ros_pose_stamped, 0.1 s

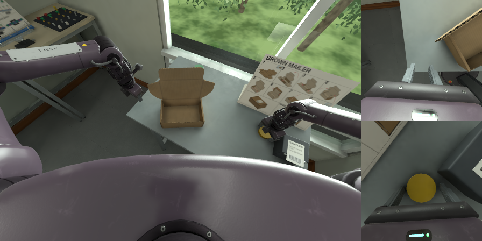R 374 -500 16, 7 -25 -97, -96 -29 0, 93. L 526 235 152, 14 1 -99, -61 -79 -9, 36. Base. Head 0 63. Camera 118 -1 680, 45 0 -89, 0 -100 0
right_pose: {position: {x: 0.3744, y: -0.4999, z: 0.0161}, orientation: {x: 0.797, y: -0.590, z: 0.104, w: 0.078}}
right_gripper: {position: 0.0932}
left_pose: {position: {x: 0.5260, y: 0.2354, z: 0.1519}, orientation: {x: -0.943, y: 0.324, z: -0.064, w: 0.026}}
left_gripper: {position: 0.0357}
base: {forward: 0.0000, left: 0.0000, turn_left: 0.000}
head: {pan: 0.000, tilt: 1.101}

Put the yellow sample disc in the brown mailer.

right_pose: {position: {x: 0.3741, y: -0.5002, z: 0.0161}, orientation: {x: 0.797, y: -0.590, z: 0.104, w: 0.078}}
right_gripper: {position: 0.0566}
left_pose: {position: {x: 0.5258, y: 0.2354, z: 0.1518}, orientation: {x: -0.943, y: 0.324, z: -0.064, w: 0.025}}
base: {forward: 0.0000, left: 0.0001, turn_left: 0.000}
head: {pan: 0.002, tilt: 1.099}
